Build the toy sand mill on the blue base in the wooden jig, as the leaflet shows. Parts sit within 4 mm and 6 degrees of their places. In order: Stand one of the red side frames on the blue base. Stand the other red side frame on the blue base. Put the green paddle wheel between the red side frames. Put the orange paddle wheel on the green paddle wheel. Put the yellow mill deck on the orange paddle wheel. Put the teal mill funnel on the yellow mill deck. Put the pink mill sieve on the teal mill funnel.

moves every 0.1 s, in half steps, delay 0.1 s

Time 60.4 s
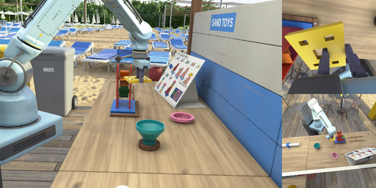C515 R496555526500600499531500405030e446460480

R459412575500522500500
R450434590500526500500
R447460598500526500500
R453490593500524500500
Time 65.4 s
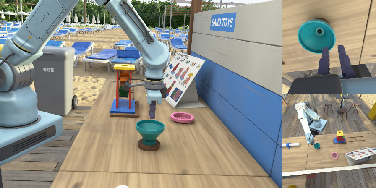C515 R509574454500600500501500400018e450464448

R500526494
hold
hold
hold
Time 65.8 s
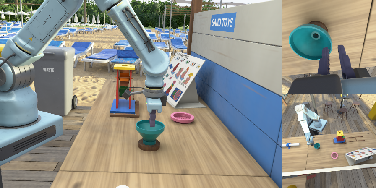C515 R509579452500600500501500400018e454468446

hold
R497520500
R496538498498500501500
R499542498
R500534500
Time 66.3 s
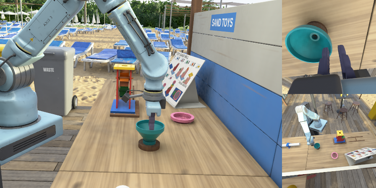C515 R508583452500600500501500400018e456469447

R498520501
R500506500
hold
R500498500500502500482
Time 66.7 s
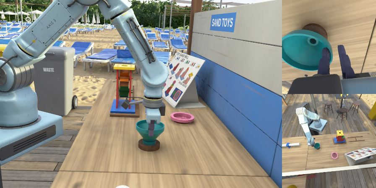C515 R508587452499600499501499400018e458472447

R500500500
R500500500500500500500
hold
hold
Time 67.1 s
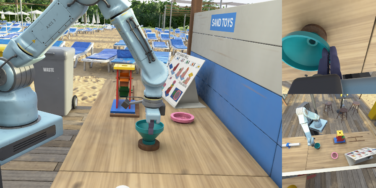C515 R508587452499600499501499400003e458472447

hold
hold
hold
R500476500
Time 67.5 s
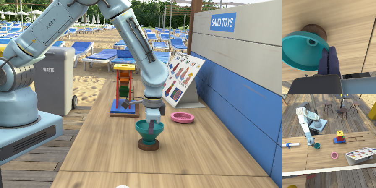C515 R508587452499600499501499400002e458472447

R500452506
R496434527
R493428548
R487418571e455458533
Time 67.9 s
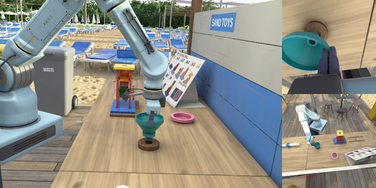C515 R508578455500600499501499400002e453467449

R481414585
R477418593
R474422599
R472424603
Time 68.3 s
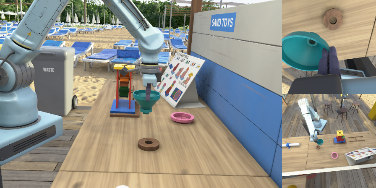C515 R504560472500600499501499400002e443458458

R471428601
R469434603
R466436605
R465438606
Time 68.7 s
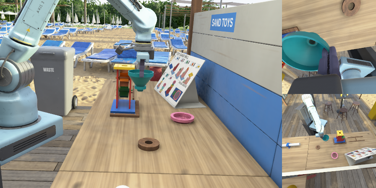C515 R498544495500600499501499400002e434452468

R464440609
R464444609e488496529
R464446609
R461450612
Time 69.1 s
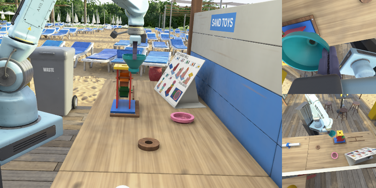C515 R491531518500600499501499400002e429450476

R459458612
R464474599
R471492580
R482514550
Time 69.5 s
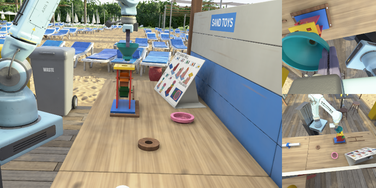C515 R483522542500600499501499400002e429451485

R491530521
R498524504
hold
hold
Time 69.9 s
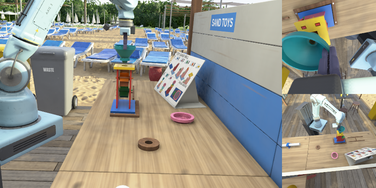C515 R480526549500600499501499400002e431453489

hold
R500510500
R500518500503500500500
R500522500
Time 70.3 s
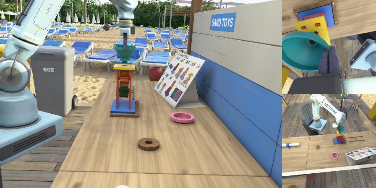C515 R480527549500600499501499400002e431453489

R500520500
R500520500
R500520500
hold
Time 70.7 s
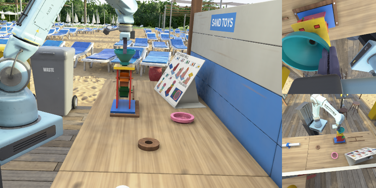C515 R480532549500600501501501400002e432453489

R500504500
hold
hold
R500504500498500501510
R500504500498500501507
